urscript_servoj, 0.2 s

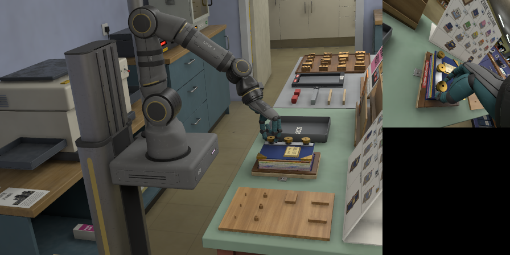R joints -2 -12 6 140 -45 31 76, 395 -5 72, -2 1 -100, 84 -54 -2, 18, tips 12 18 105, 13 60 105, 6 36 62. Torso joints 504. Base. Camera 635 -1274 588, -34 88 -34, 94 32 -10
servoj([-0.0423, -0.2029, 0.1105, 2.4417, -0.7900, 0.5487, 1.3351])
rq_move(199)
set_thumb([0.012, 0.018, 0.105])
set_index([0.013, 0.060, 0.105])
set_middle([0.006, 0.036, 0.062])
set_torso([0.504])
set_base([0.000, 0.000, 0.0000])

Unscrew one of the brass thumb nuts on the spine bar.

servoj([-0.0201, -0.0030, 0.2732, 2.2351, -0.7816, 1.0052, 1.9483])
rq_move(198)
set_thumb([0.013, 0.018, 0.104])
set_base([0.000, 0.000, -0.0002])
